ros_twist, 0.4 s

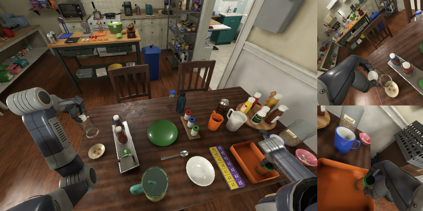R 305 -602 87, 0 0 -100, -23 -97 0, 40, tips 14 20 124, 23 75 126, 6 74 125, -10 43 56, -22 42 51. L 500 328 335, 0 0 -100, -99 -11 0, 24, tips 16 -26 124, 23 -65 125, 6 -65 125, -10 -43 56, -22 -42 51. Base. Camera 114 -6 777, 70 -5 -71, -7 -100 0

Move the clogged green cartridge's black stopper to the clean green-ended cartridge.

right_twist: {linear: {x: -0.002, y: 0.000, z: 0.045}, angular: {x: 0.00, y: 0.00, z: 0.00}}
right_gripper: {position: 0.052}
right_thumb: {thumb_x: 0.003, thumb_y: -0.013, thumb_z: 0.000}
right_index: {index_x: 0.001, index_y: 0.007, index_z: 0.000}
right_middle: {middle_x: 0.000, middle_y: 0.009, middle_z: 0.000}
right_ring: {ring_x: 0.000, ring_y: -0.007, ring_z: 0.020}
right_little: {little_x: 0.001, little_y: -0.006, little_z: 0.017}
left_twist: {linear: {x: 0.000, y: 0.000, z: 0.000}, angular: {x: 0.00, y: 0.00, z: 0.00}}
left_gripper: {position: 0.009}
left_thumb: {thumb_x: -0.002, thumb_y: 0.000, thumb_z: 0.000}
left_index: {index_x: 0.000, index_y: 0.000, index_z: 0.000}
left_middle: {middle_x: 0.000, middle_y: 0.000, middle_z: 0.000}
left_ring: {ring_x: 0.000, ring_y: 0.000, ring_z: 0.000}
left_little: {little_x: 0.000, little_y: 0.000, little_z: 0.000}
cmd_vel: {linear: {x: 0.000, y: 0.000}, angular: {z: 0.000}}
